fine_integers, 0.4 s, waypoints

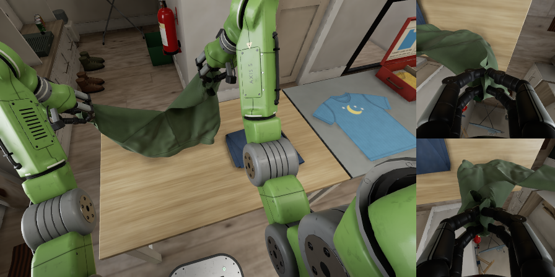R 605 -146 1275, 45 24 -86, -9 97 23, 0, tips 19 -12 146, 18 0 139, -18 8 144, -18 -8 144. L 592 240 1214, 36 -16 -92, -8 98 -20, 0, tips 19 8 144, 18 -6 142, -18 -10 144, -18 7 143. Base. Camera 106 -18 1651, 57 -15 -81, -25 -97 0
60471,-14604,127481,-444,26463,3365,0,1941,-1195,14578,1842,-15,13898,-1842,801,14433,-1842,-809,14355,59184,23990,121358,-1704,27607,-2594,0,1861,821,14362,1842,-641,14245,-1842,-981,14425,-1842,688,14298,0,0,0

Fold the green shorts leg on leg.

60702,-14061,127973,753,26572,3120,0,1826,1970,12505,1842,-3018,11767,-1842,-3310,11212,-1842,3106,11430,60493,27162,126081,-1332,26857,-3037,0,1843,-1861,12619,1842,3019,11528,-1842,3103,11405,-1842,-3148,11390,13,-5,0
